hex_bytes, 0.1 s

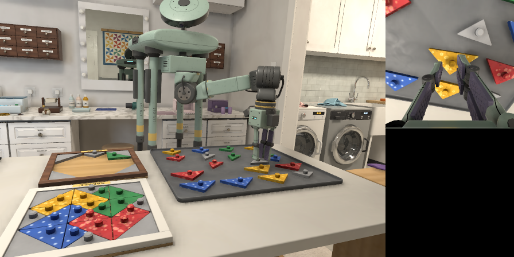R 230 230 799, -1 100 0, 85 0 53, 26. Base. Camera 293, 1 19 98, 100 -4 0

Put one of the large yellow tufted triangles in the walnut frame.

7F68088017F87FE7F5C93800800800
